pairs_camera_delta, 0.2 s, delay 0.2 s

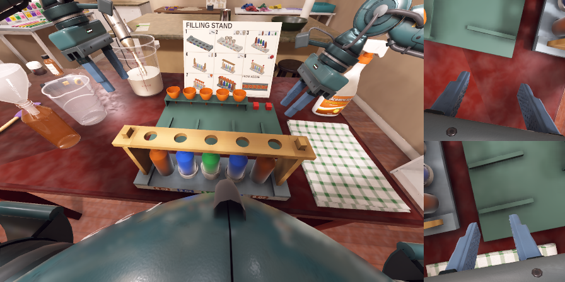R 215 -97 397, -36 58 73, 9 -76 64, 40. L -263 -167 389, 24 65 72, -10 75 -65, 64. Base. Head 5 50. Camera 394, 0 -65 -76

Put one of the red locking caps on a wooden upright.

R: position x=+17 y=-39 z=+96 rotation rx=-0.3 ry=+3.2 rz=-2.8 | L: position x=-14 y=-23 z=+21 rotation rx=+0.5 ry=-2.3 rz=+1.9 | base forward=+0 left=+0 turn_left=+0.0
